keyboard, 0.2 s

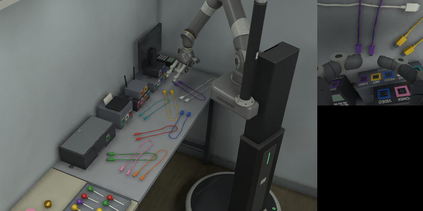R 173 1407 2246, -7 99 7, -70 -1 -71, 24, tips 0 -25 157, 30 124 157, 0 22 160, -30 124 157. Base. Camera 1523, 1 60 80, 100 -1 0

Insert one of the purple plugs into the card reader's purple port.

> d5 f33 w24 e2
